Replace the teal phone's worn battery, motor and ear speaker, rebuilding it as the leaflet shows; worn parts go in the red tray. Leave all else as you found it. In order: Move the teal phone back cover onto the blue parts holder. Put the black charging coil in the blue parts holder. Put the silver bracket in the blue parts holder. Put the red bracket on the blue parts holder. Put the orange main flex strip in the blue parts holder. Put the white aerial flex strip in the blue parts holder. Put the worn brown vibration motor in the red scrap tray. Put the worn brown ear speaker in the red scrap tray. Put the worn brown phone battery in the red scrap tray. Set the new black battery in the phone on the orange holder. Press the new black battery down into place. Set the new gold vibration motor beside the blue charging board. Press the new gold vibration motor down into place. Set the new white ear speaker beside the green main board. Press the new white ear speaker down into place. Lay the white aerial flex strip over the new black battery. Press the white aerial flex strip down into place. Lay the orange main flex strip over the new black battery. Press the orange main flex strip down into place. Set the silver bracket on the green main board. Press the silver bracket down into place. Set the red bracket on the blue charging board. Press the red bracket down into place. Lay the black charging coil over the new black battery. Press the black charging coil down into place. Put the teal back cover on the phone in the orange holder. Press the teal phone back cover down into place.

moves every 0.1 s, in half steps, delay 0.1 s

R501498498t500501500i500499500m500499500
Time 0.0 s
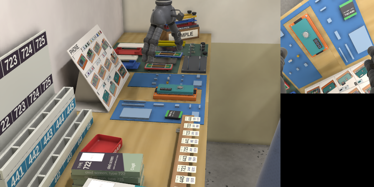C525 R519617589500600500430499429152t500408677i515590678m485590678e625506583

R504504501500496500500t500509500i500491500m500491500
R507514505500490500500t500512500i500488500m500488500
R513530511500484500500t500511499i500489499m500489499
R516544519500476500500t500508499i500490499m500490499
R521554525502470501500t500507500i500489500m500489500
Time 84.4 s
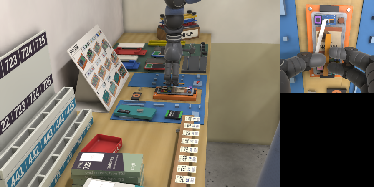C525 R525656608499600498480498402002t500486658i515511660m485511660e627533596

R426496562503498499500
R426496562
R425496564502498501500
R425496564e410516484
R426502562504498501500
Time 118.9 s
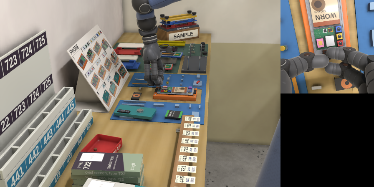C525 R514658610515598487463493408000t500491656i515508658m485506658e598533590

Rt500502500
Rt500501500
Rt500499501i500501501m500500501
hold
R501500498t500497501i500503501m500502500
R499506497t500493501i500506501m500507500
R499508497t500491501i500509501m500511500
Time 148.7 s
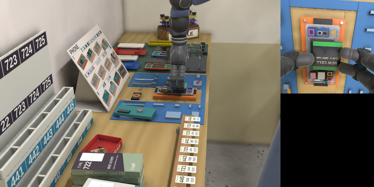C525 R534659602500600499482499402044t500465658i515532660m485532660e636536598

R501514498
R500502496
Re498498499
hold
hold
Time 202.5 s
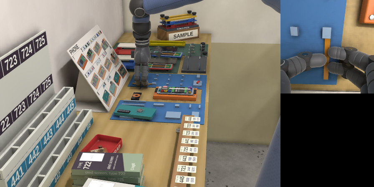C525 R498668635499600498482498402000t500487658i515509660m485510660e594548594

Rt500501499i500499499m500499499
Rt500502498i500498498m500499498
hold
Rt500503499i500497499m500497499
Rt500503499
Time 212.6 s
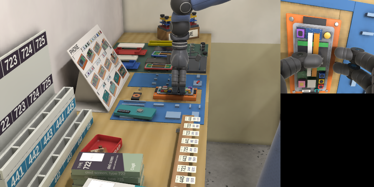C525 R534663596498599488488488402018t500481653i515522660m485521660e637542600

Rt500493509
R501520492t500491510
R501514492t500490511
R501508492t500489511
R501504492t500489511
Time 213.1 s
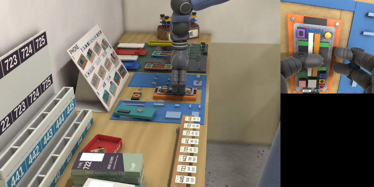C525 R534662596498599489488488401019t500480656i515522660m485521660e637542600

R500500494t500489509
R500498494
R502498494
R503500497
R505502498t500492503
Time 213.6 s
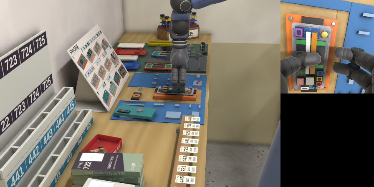C525 R533660595498599487488487402023t500476662i515522660m485521660e638541599

Rt500493502
R505504498
Rt500495501
Rt500496501
Rt500497500
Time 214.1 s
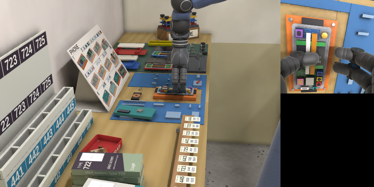C525 R534660595498599486488486402025t500473661i515522660m485521660e638541599

R503502497t500504499i500496500m500496500
R501496498t500503497i500499499m500498499
R499488497t500506497i500498499m500497499
R497482497t500506497i500497499m500497499
R497480497i500497499m500497499
Rt500499501i500501501m500500501
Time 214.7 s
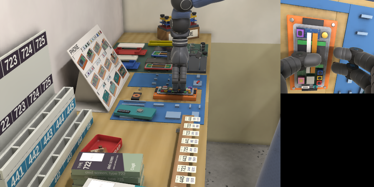C525 R534658595498599486488486402015t500480657i515518659m485517659e639540599

Rt500500501i500499500m500499500
Ri500500501m500501501
Ri500499500m500499500
R499494497t500501500m500501500
R493488502502502501500
R481484510502504501500t500496500i500504500m500505500
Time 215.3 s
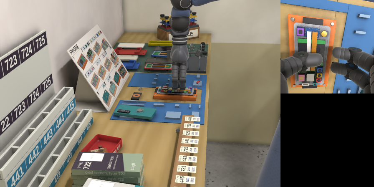C525 R533657595498599486488486402014t500481658i515518660m485517660e638540599

R462488522503506499500
R443494534504508500500e441498497
R429498542506512500500e431500496
R425498547508514501500e426502494
R422496550508514501500e422506492
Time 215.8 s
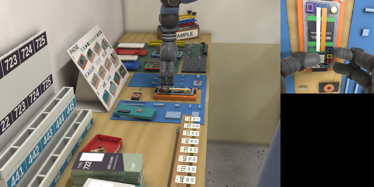C525 R519656605497599489480489403022t500477658i515521660m485522660e622539598

R419496551508512503500e421508490
R419498551508512503500e418508486
R422498548508514501500
R434508540508512501500
R450522531508508503500
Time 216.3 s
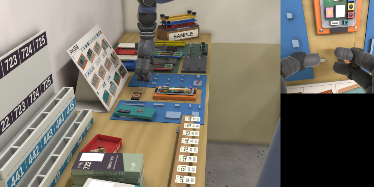C525 R497656620496600495468494406022t500477658i515521660m485522660e600541594

R472528517506506502500
R490524505
R501514498
hold
hold
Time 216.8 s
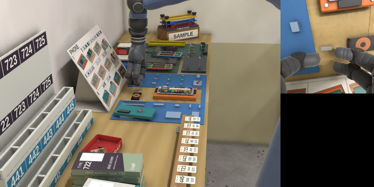C525 R492662623496600498465496407022t500477658i515521660m485522660e596545594

R499496497
R499498497
R500510500
R500520500500498500500
R500522500
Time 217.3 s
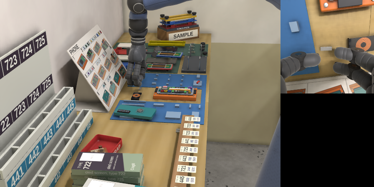C525 R492664623496600498465496406022t500477658i515521660m485522660e596546594

R498518499
R499512497
R501504496
R501500498
R501498498
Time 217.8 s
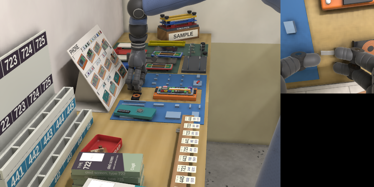C525 R492668624496600498465496406022t500477658i515521660m485522660e595548594

hold
Rt500505500i500496500m500496500
Rt500506500m500495500
Ri500495500m500495500
Rt500499500i500499500m500495500
Ri500500499m500495500
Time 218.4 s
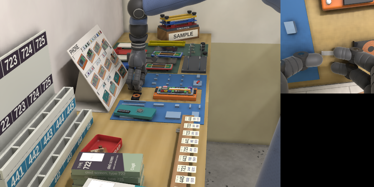C525 R492668624495600498465496406015t500480659i515520661m485516660e595548594

Rm500495500
Rm500495500
Rm500495500
Rm500495500
Rt500501500i500499500m500500499
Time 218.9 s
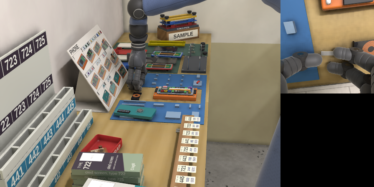C525 R492668624495600498465496406012t500480658i515520660m485509660e595548594

Rt500504499i500497499m500499498
Rm500500499
hold
Rm500499500
Ri500496499
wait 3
R499492497
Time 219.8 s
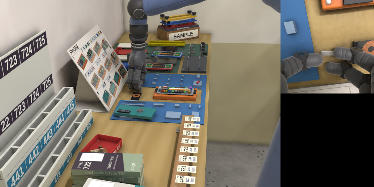C525 R492668624495600498465496406010t500481658i515520660m485508659e595548594

R499488497
R501486496
R501486496
R501484498
R499486497
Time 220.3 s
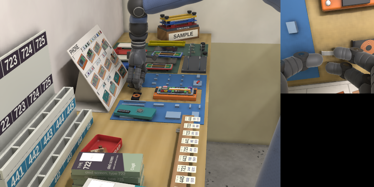C525 R492666624495600498465496406010t500481658i515520661m485508659e596547594

hold
hold
hold
R501480498
R504464495e506482496
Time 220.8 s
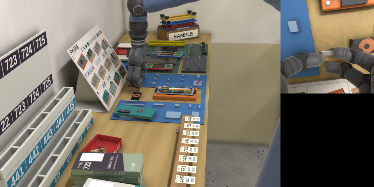C525 R492664624495600498465496406010t500481658i515520661m485508659e596546594

R518452487e520474499
R537452475500498500500e541474505
R563468463500494500500e566482512
R579488453500492500500e581494517
R587496449500494500500e586498517
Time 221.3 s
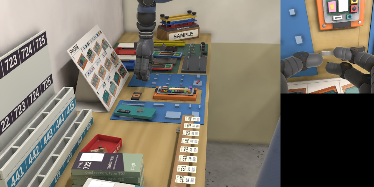C525 R505655616495600498469497405010t500481658i515520661m485508659e612539596

R585498450500494500500e582498514
R575504453498494499500e569506511
R561512461498494499500e555508508
R539520476e530516507
R515522488
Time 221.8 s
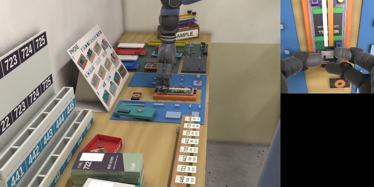C525 R522658605494600498474497404010t500481658i515520661m485508659e630539599

R501516496499500497500
hold
hold
R503496497
Rt500503499i500495497
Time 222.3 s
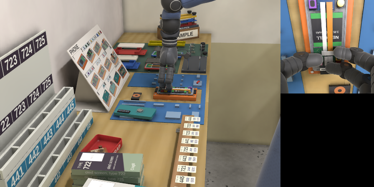C525 R523660605495600498473496404010t500481658i515520661m485508659e630540599

hold
R499498497
R499500497500498500500
R499502497
R501502498
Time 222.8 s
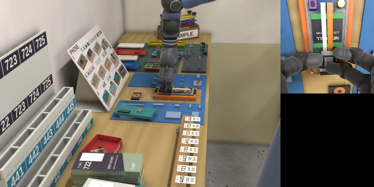C525 R523661605495600497474496403010t500481659i515520660m485508659e629541599

R501500498
hold
Rt500502499i500498499
Rt500499500i500499500
Rt500498500i500502500m500502500
Rt500497500i500503500m500503500
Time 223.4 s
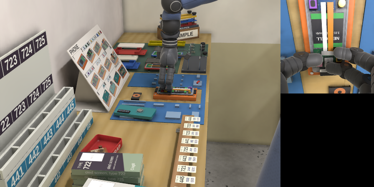C525 R523661605495600497474496403011t500480659i515520660m485508659e629541599

Rt500496500i500505500m500505500
hold
Rt500497500
Rt500497500i500503501
Rt500498500
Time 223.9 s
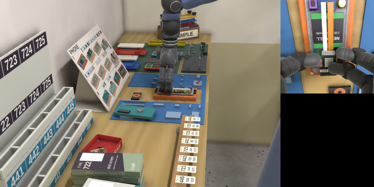C525 R523661605495600497474496403019t500476658i515524659m485513659e629541599

Rt500500501
Rt500502500
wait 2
R500490496
R500484494
R501484481499496497500i500499500m500505500
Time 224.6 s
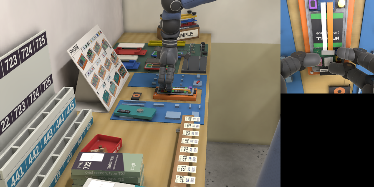C525 R523660605495600497474496403020t500477659i515526660m485513659e630540599

R501490468497490497500t500497500i500501500m500511501
R501496464497490497500t500491501i500506500m500516501
R503500469497492497500i500505500m500513501
R501500481t500494500
hold
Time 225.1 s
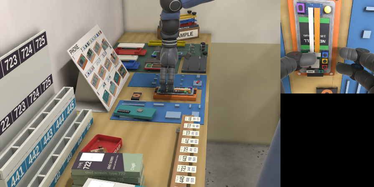C525 R524660598498600495481495402039t500468659i515530660m485529660e628539598

hold
hold
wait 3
R501500496
R503502497
R501502496
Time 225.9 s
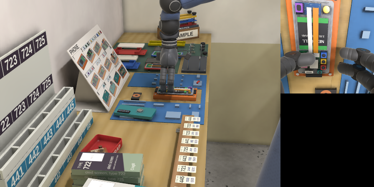C525 R524660598498600495481494402040t500467659i515530660m485530660e628540599

R501502498
R501508498501500498500t500501500
R501514498
R501518498
R501522498e493508502
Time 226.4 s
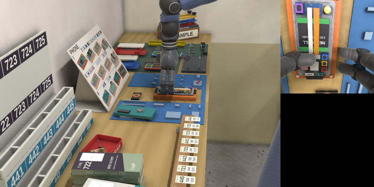C525 R524662598499600496481496402038t500469656i515530660m485530660e627541599

R501528498498498499500t500499503e490512503
R500530496t500498505
R500530496t500496507
R500528494t500495508
Rt500494510
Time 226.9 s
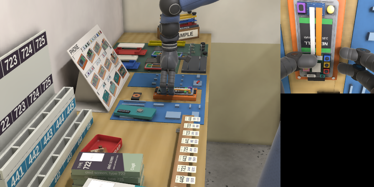C525 R524663599499600498481498402036t500471653i515530660m485530660e626540599

hold
Rt500493511
Rt500492512
R498526493t500491512
R499516491t500490512
R499504491t500489511
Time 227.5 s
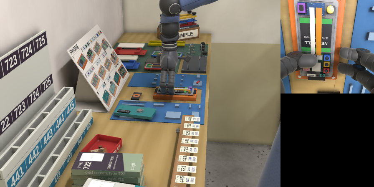C525 R524662599499600499481498402036t500471656i515530660m485530660e626539598

R501488498t500489510
R502474507
R505474515t500491505
R507480515t500499498
R505488508t500506493
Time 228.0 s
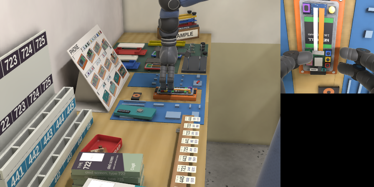C525 R524657601499600496482495402048t500460667i515530660m485530660e628538598

Rt500507493
Rt500505495
hold
R501498498t500501499
R509494505501504498500
